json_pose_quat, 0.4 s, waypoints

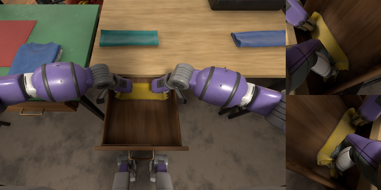R 429 -103 709, 28 -35 -89, 10 94 -33, 5, tips 15 35 125, 20 54 126, 3 54 125, -12 48 122. L 429 113 708, 28 35 -89, -11 94 33, 5, tips 14 -32 125, 17 -52 126, 3 -52 127, -12 -47 122. Base. Head 0 66. Camera 147 0 1285, 41 0 -91, 0 -100 0
{"right": {"position": [0.429, -0.103, 0.709], "rotation": [0.149, 0.025, 0.973, -0.176], "gripper": 0.005, "thumb": [0.015, 0.035, 0.125], "index": [0.020, 0.054, 0.126], "middle": [0.003, 0.054, 0.125], "ring": [-0.012, 0.048, 0.122]}, "left": {"position": [0.429, 0.113, 0.708], "rotation": [0.150, -0.027, 0.973, 0.176], "gripper": 0.005, "thumb": [0.014, -0.032, 0.125], "index": [0.017, -0.052, 0.126], "middle": [0.003, -0.052, 0.127], "ring": [-0.012, -0.047, 0.122]}, "base": [0.000, 0.000, 0.000], "head": [0.001, 1.151]}

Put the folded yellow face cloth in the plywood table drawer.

{"right": {"position": [0.429, -0.103, 0.703], "rotation": [0.150, 0.022, 0.974, -0.169], "gripper": 0.000, "thumb": [0.017, 0.059, 0.115], "index": [0.020, 0.041, 0.120], "middle": [0.005, 0.047, 0.122], "ring": [-0.013, 0.047, 0.122]}, "left": {"position": [0.429, 0.114, 0.703], "rotation": [0.149, -0.028, 0.973, 0.175], "gripper": 0.000, "thumb": [0.017, -0.056, 0.116], "index": [0.020, -0.036, 0.119], "middle": [0.005, -0.043, 0.122], "ring": [-0.013, -0.047, 0.121]}, "head": [0.001, 1.144]}
